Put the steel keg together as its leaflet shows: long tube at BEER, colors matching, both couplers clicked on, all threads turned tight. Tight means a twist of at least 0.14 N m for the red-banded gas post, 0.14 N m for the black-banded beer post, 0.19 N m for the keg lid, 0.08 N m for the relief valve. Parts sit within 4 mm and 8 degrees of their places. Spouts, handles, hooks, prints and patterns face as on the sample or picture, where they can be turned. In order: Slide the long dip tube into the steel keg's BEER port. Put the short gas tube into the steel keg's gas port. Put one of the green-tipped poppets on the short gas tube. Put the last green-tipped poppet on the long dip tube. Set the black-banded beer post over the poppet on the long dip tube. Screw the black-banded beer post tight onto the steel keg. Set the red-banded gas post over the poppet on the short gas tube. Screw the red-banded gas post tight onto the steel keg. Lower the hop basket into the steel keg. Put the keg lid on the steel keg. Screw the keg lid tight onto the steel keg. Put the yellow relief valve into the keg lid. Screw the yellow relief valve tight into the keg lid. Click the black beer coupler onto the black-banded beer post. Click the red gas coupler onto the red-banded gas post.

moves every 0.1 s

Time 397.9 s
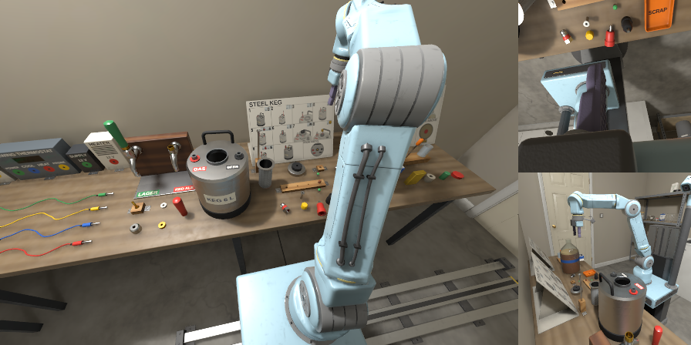C547 R560568385500600500598500519072e543526306

hold
R495503502500501500500
R486507504500503500500
R476514507498511500500
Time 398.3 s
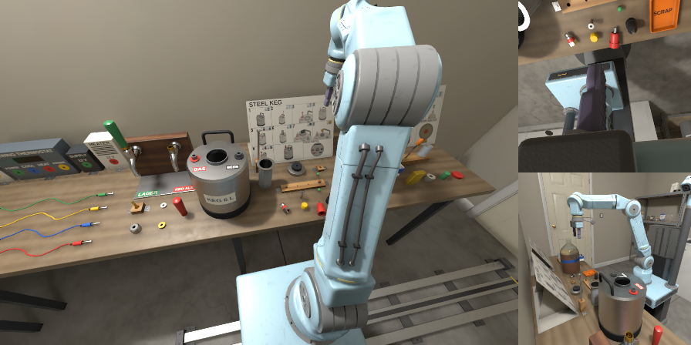C547 R556570386499600500599501515072e542526306

R467520509496522500484
R462523510495530500500
R460522510493536501473
R461521510492538502500
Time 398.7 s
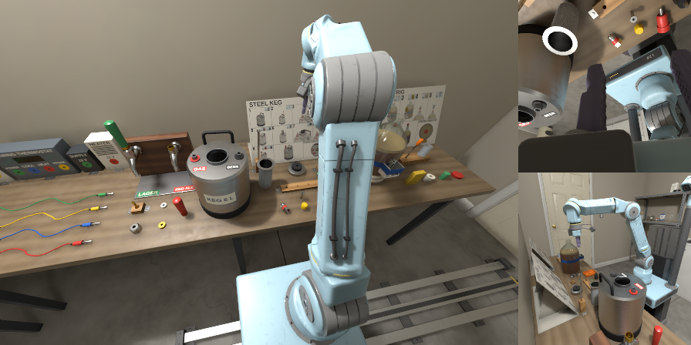C547 R539580391497600491595500468044e535529313

R460520511492538504483
R459517510492538506500
R460516510491537507500
R460514511492536509500
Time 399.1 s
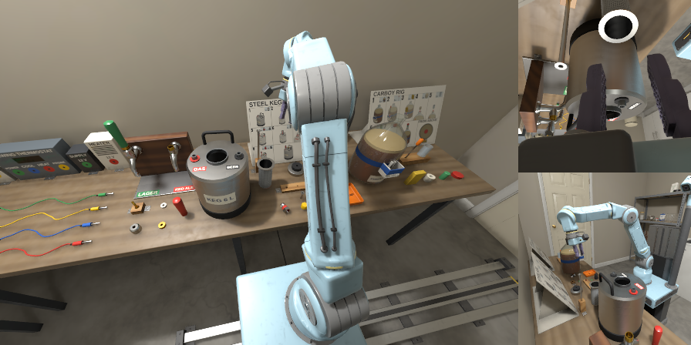C548 R521588395481597484563500422032e528535321

R460512511494535511500
R460510511495531511500
R461509512496526510500
R467508510498518507500
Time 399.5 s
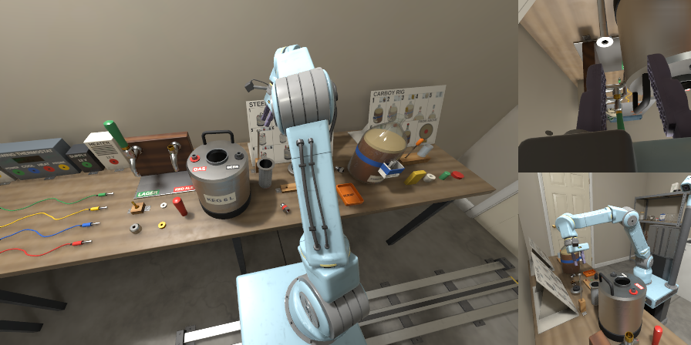C548 R504592400461591490524499403032e522538324

R476507507500509504500
R487505504e491504502
hold
R499500500
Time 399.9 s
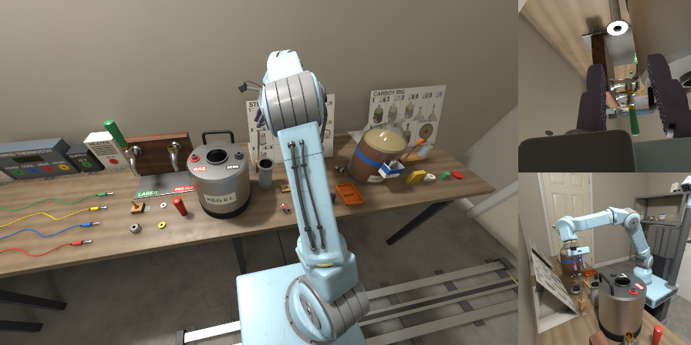C547 R499594401458591492519500402032e518540324

R500499500500500500500
hold
R501500500500500500493
R502504499
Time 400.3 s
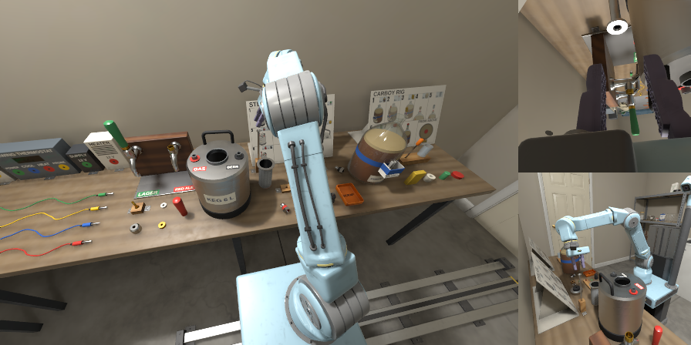C547 R499594401458591492519500402025e518540324

R502510497
R501515497
R501516498
R501514499
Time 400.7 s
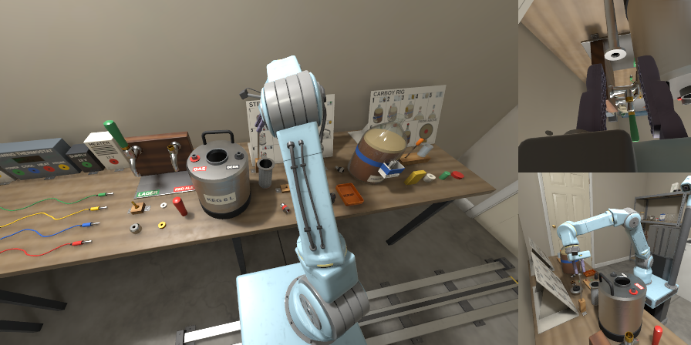C548 R500600400458591492519500402025e518540324

R500510499500500501475
R500506499
hold
hold
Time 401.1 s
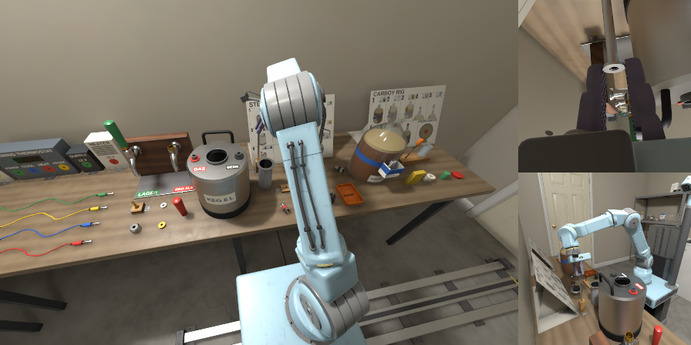C547 R500602400457590492519500402016e517540324

hold
R500501499
hold
hold
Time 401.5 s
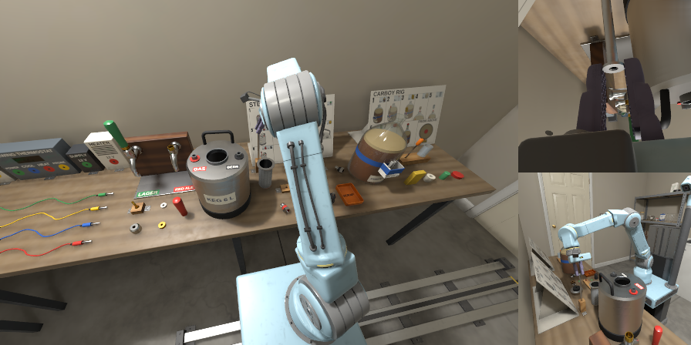C547 R500602400457590492519501402015e517539324

R500499500
R500493500
R500484500
R500474500
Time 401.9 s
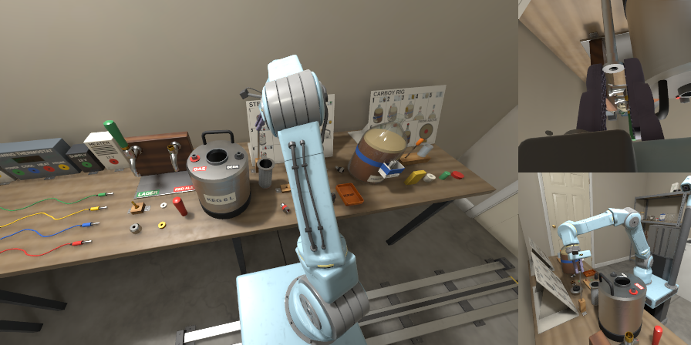C547 R500597400458590492519500402015e518539324

R500468500
R500463500
R499460499
R498454496500502500500
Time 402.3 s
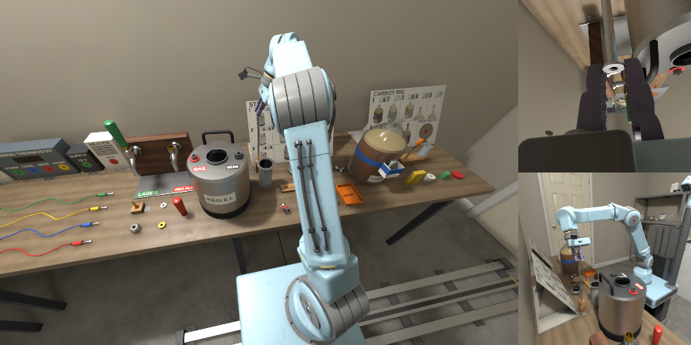C548 R500580399458590492519500402015e521537322

R496448491500503500500
R494447483500503500500
R491449477500504500500
R487452470501505500500
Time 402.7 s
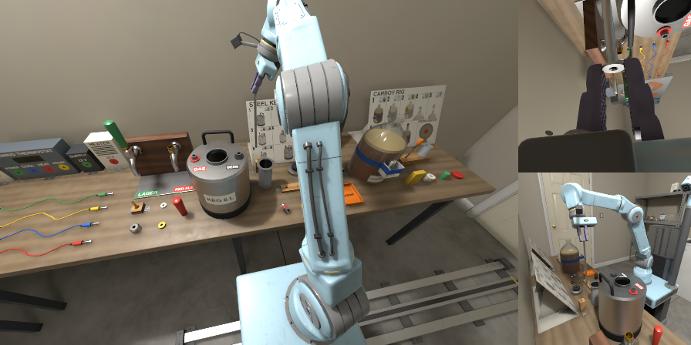C548 R497558391458590495513500401015e523533317

R485456465501504500500
R483461460500503500500
R482467458
R482474457
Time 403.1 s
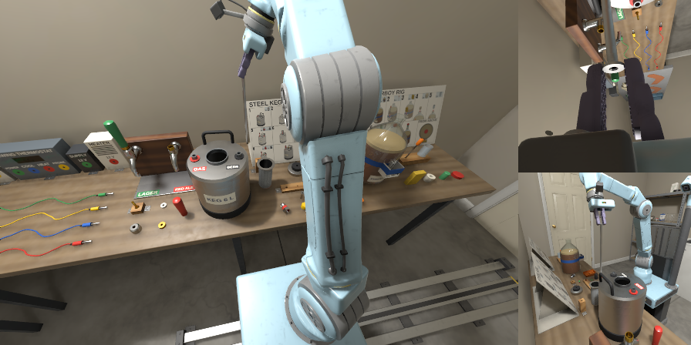C547 R489541373458590497509501400015e524526302

R483482461
R487492471
R492499482
R496501492
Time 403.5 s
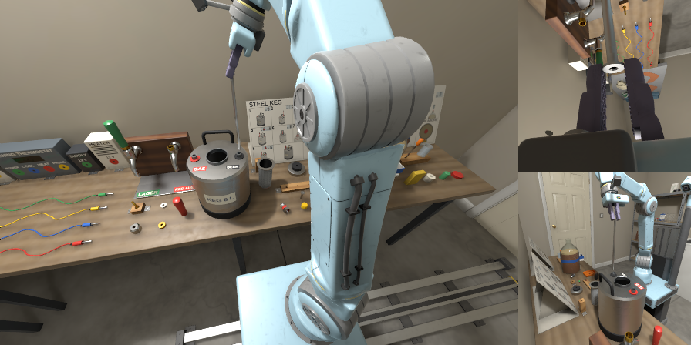C547 R484538362458590497509501400015e526522291

hold
hold
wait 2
R498502501
R497504502
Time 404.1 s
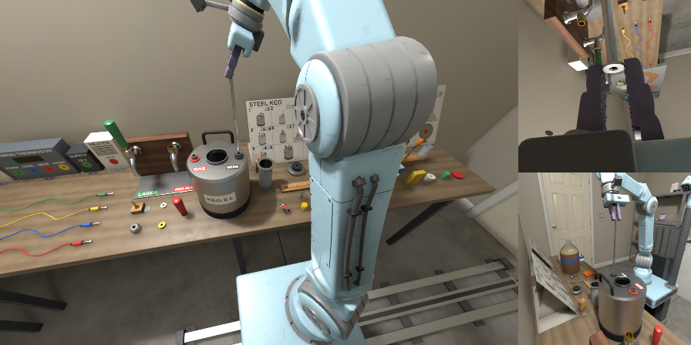C547 R484539362458590497509501400015e526522291

R497504501
R498504500
R499505500
R500505501
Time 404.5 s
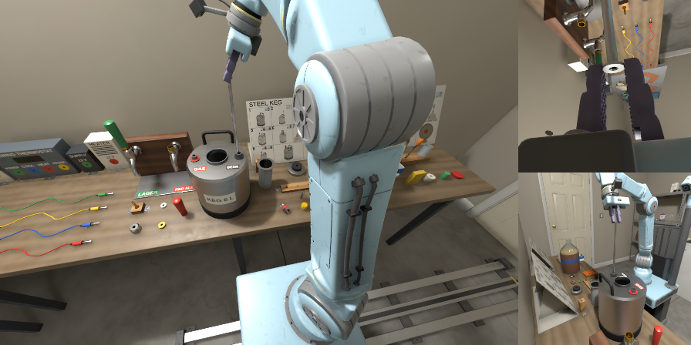C547 R483541363458590497509501400015e526522290

R500505500
R500505500
R500500500
hold
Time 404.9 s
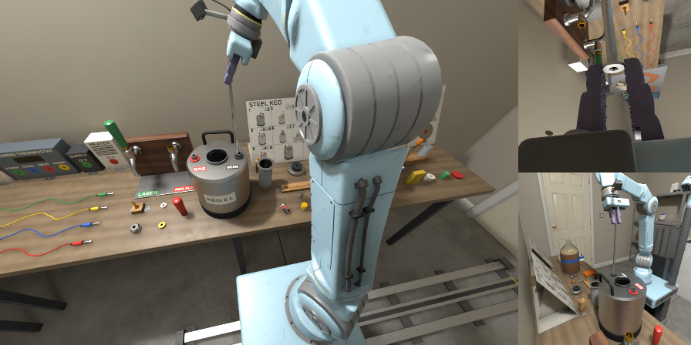C547 R483542363457590497509501400015e526521290

hold
hold
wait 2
R500498500
R500497500
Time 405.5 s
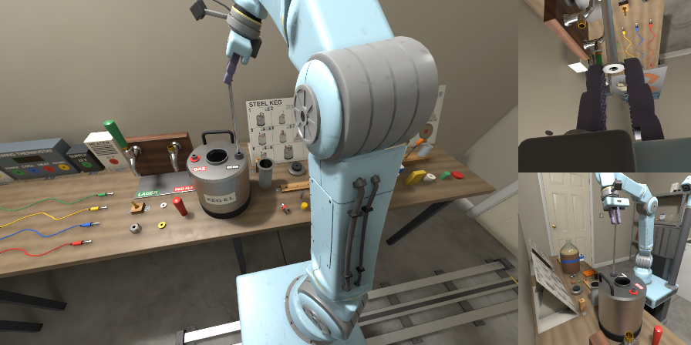C547 R483541363458590497509501400015e526522290

R500497500
R500497500
hold
R500499500
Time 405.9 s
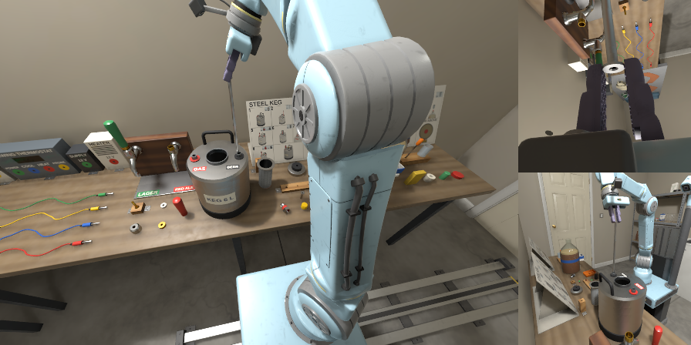C547 R483540363458590497509501400015e526522291

hold
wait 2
R501502499
R502504499
R501504499
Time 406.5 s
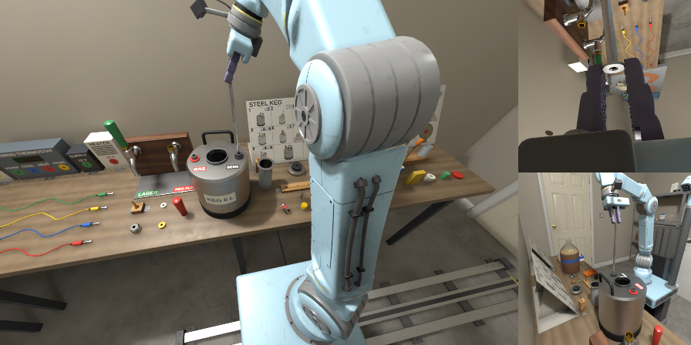C547 R483541362457590497509501400015e526521290

R500505500
R500505500
R500505500
hold
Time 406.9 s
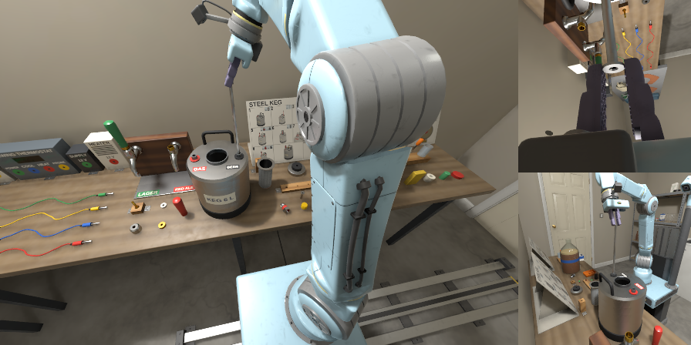C547 R483543362458591496509500400015e527521289

R500501500
hold
hold
R500508500
R501519500
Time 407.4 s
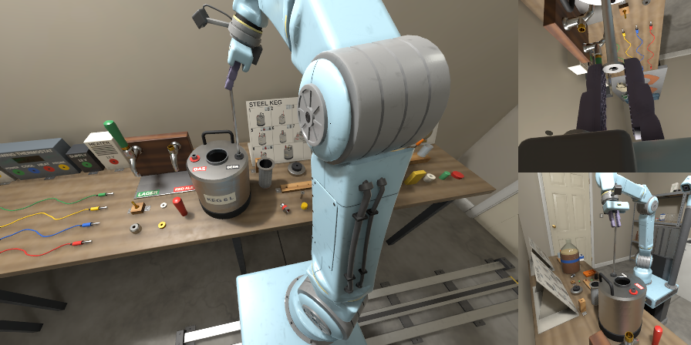C547 R483546362458590497509500400015e527521289

R501529499
R501535499500500501500
R501538499
R502540500
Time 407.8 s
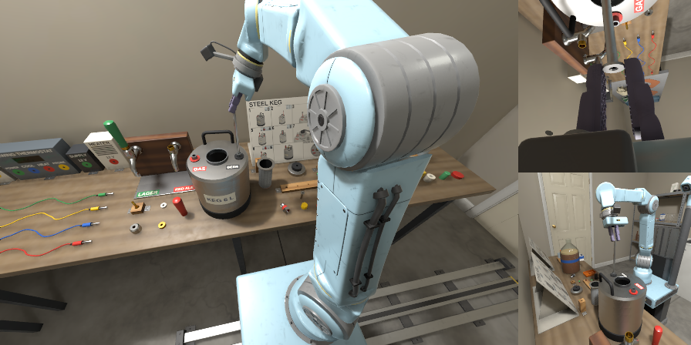C547 R484562362457590497509501400015e529520286

R501540500
R501539500501500501500
R501539499
R501539499
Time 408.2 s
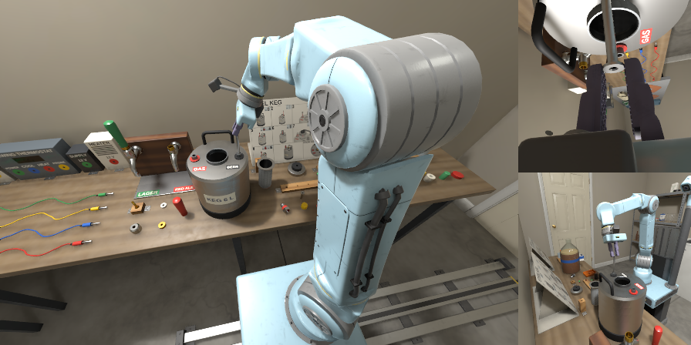C547 R484579362456590498509502400015e529520286

R500539500
R500537500
R500530500
R500521500
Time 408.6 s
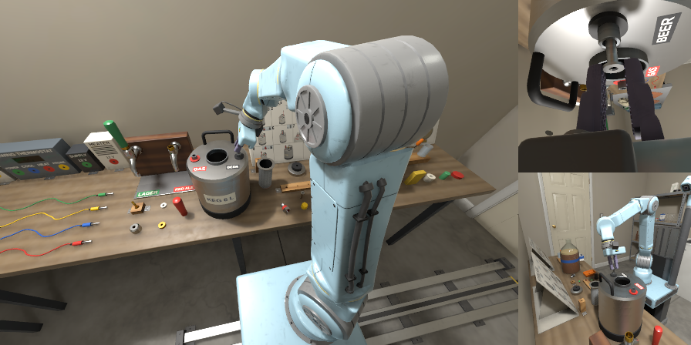C548 R484594362456590498509502400015e526521288

R500513500
R500508500
R500504500
hold
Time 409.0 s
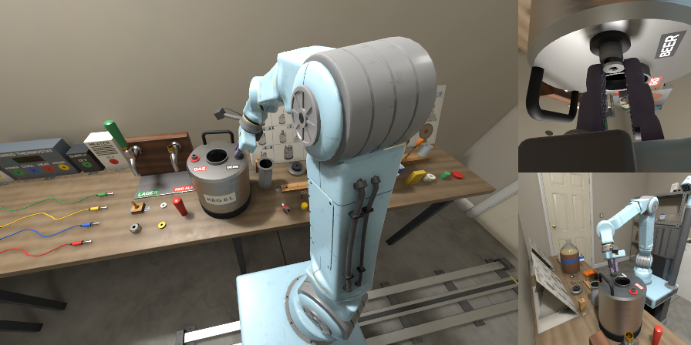C547 R484597362456590498509502400015e525522290

hold
R500500500499500499510
R500500500499500499508
R500500501500500500500
hold
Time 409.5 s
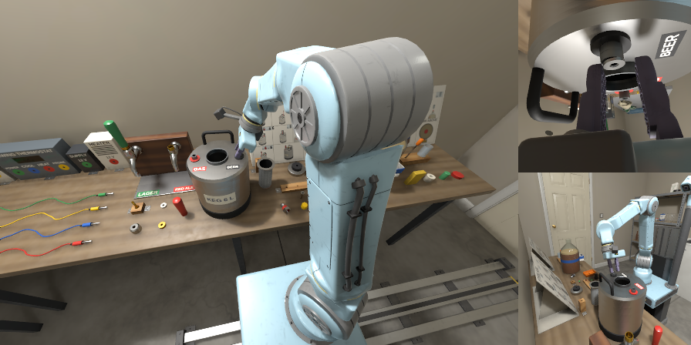C547 R484597362456590497509501400023e525522290

R500500500500500500504
hold
R500499501
R500499502
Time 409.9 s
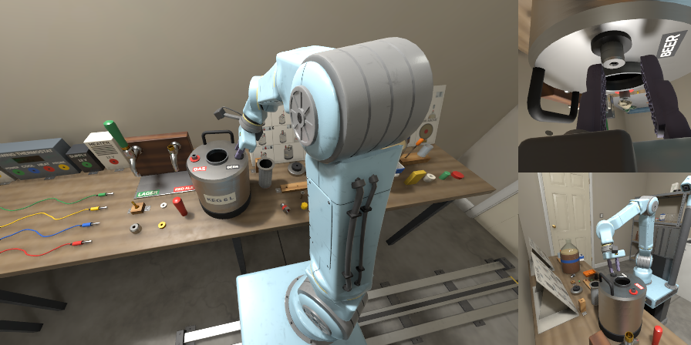C547 R484597362456590497509501400027e525522290

R502497503
R507495503
R517499503
R529509504
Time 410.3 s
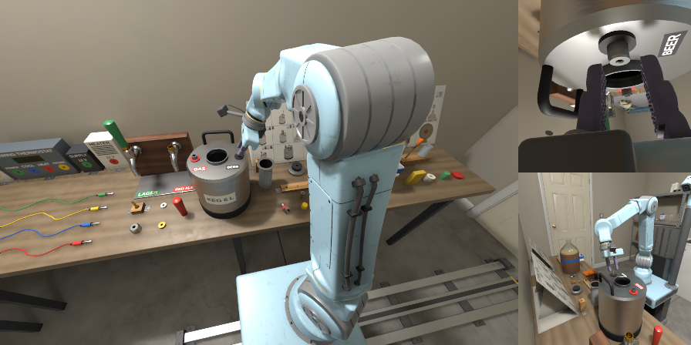C547 R488596364456590497509501400027e526522291

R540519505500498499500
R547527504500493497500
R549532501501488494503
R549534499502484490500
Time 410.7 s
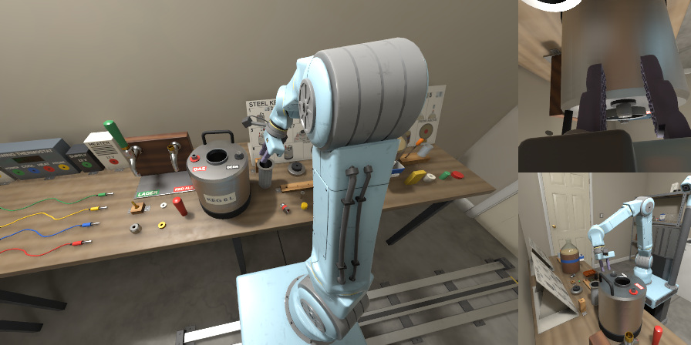C548 R507607365461592494519501402027e528523296

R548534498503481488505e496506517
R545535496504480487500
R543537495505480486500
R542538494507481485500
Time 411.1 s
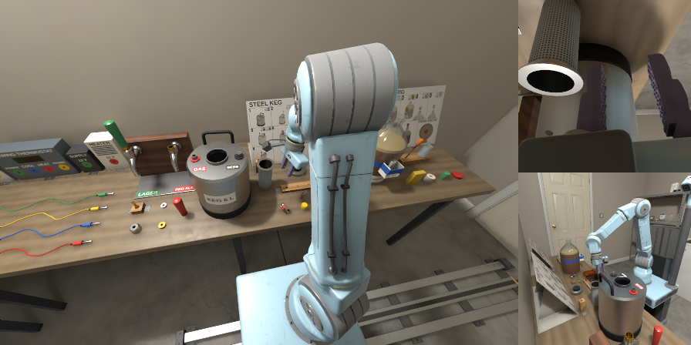C547 R527622364481598491546501411032e527525303

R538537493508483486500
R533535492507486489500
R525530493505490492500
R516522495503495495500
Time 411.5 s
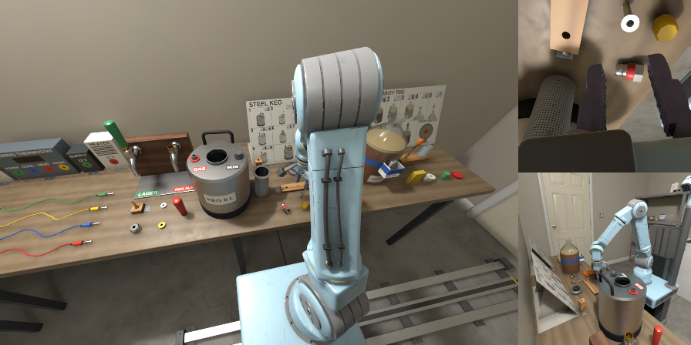C548 R542638361498600499564500423032e527527307

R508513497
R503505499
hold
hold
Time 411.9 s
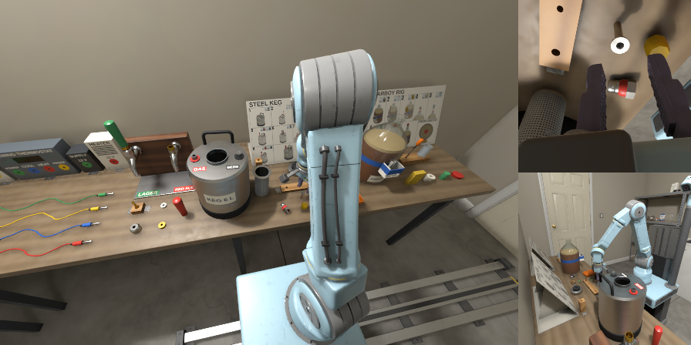C547 R544641360500600500565500424032e527528309

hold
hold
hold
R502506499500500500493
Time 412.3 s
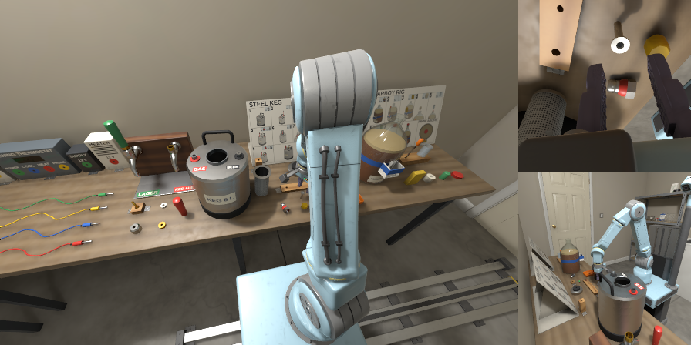C547 R544641360500600500565500424032e527528309

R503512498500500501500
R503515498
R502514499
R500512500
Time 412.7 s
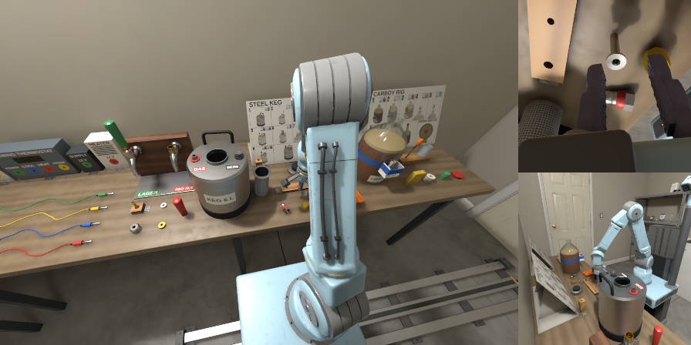C547 R545647359499600500565500424032e528530314

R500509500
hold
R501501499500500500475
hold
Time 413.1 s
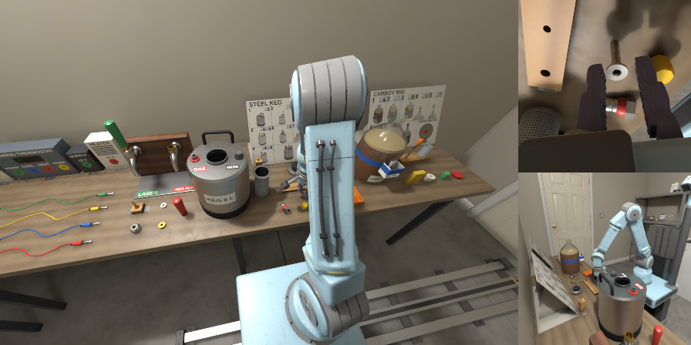C547 R545649359499600500565500424019e528531316

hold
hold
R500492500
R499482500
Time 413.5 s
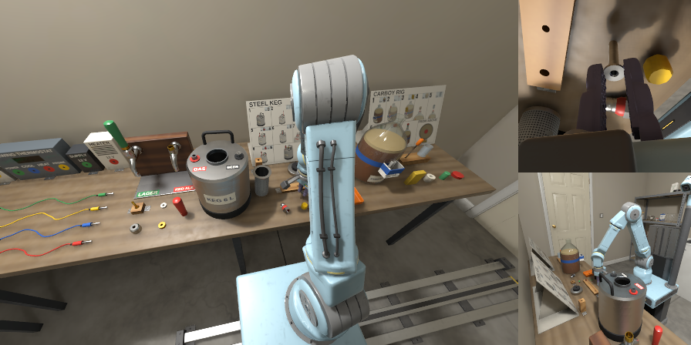C548 R545648359499600500565500424015e528531314

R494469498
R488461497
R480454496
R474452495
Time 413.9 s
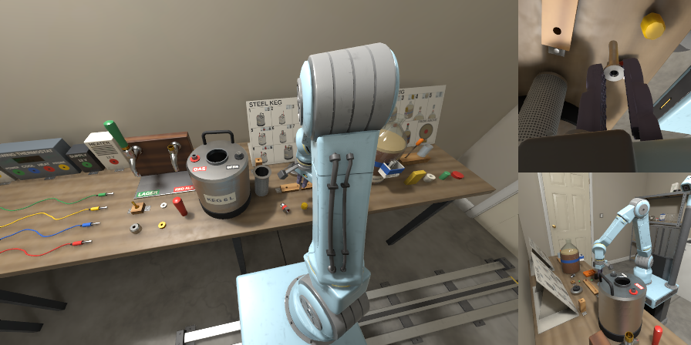C548 R540632358499600500565501424015e528524300

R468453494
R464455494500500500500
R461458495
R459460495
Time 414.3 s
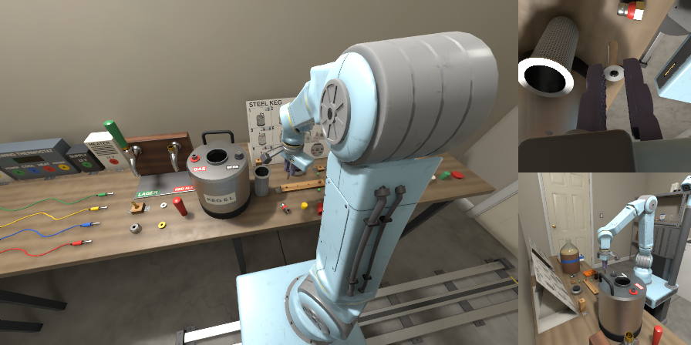C547 R525612355499600500565500424015e532520285

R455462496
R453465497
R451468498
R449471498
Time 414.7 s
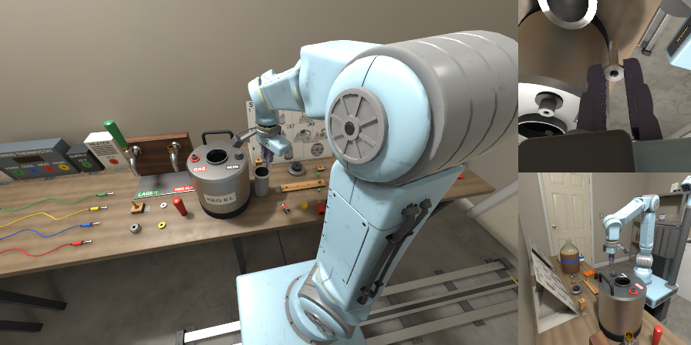C547 R505596353500600500565500424015e532519281

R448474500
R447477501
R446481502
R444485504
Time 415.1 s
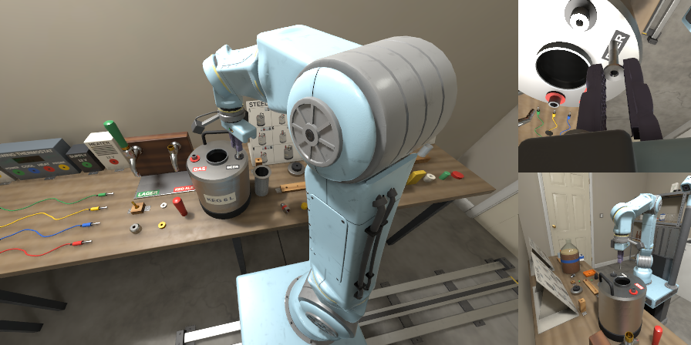C547 R482585353500600500565500424015e523521284

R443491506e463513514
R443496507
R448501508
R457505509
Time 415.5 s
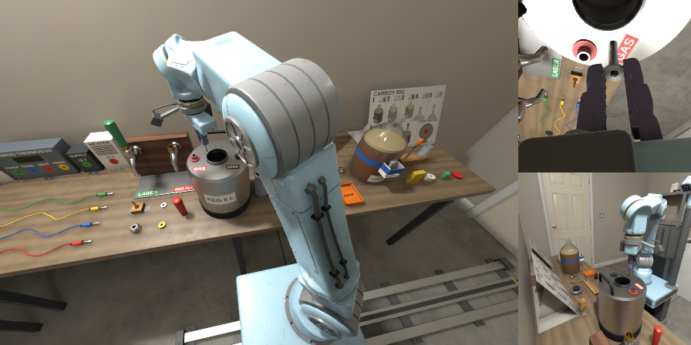C547 R458583356500600500565500424015e507527291

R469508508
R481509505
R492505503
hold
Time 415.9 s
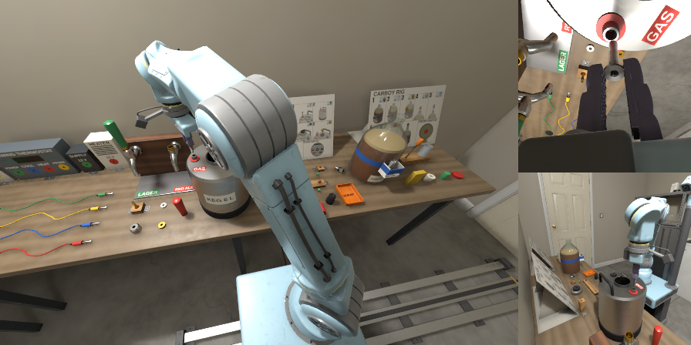C548 R448586358499600500565500424015e499532295

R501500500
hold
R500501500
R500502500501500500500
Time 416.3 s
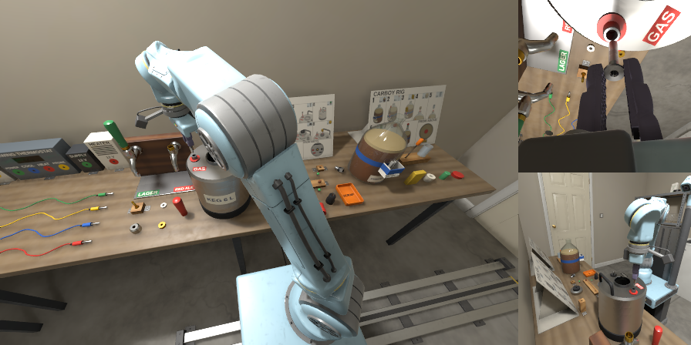C547 R448586358499600500566500424015e499532295

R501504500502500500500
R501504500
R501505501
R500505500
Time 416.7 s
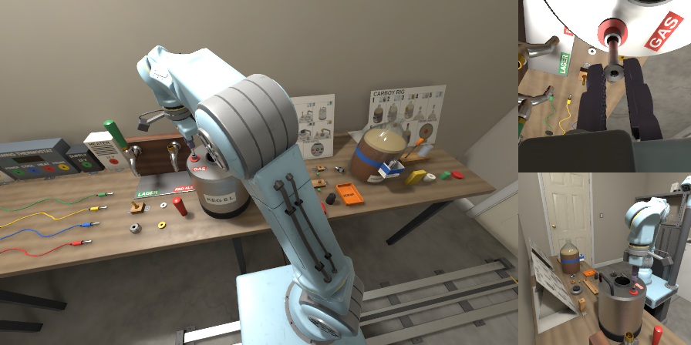C547 R448588359499600501565502424015e500531294

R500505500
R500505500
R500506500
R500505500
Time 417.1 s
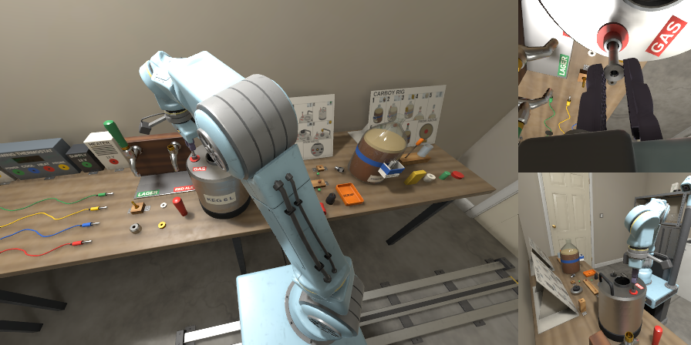C547 R448590359499600501566502424014e499531294

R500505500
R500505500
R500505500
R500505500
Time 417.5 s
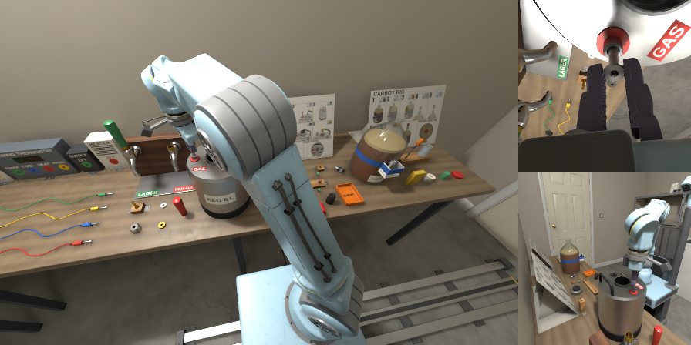C547 R448592359499600502565502424014e499532294

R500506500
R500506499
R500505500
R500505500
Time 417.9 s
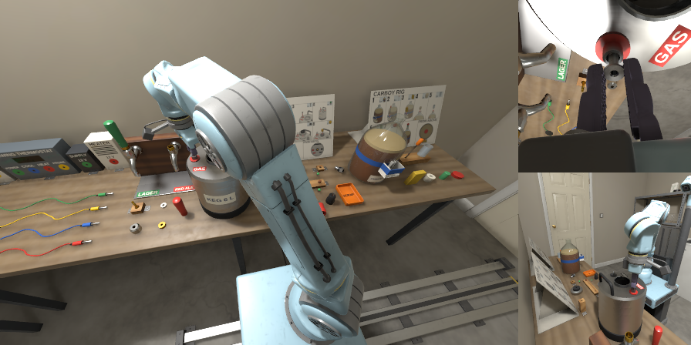C547 R448595359499600502566502424014e499532294

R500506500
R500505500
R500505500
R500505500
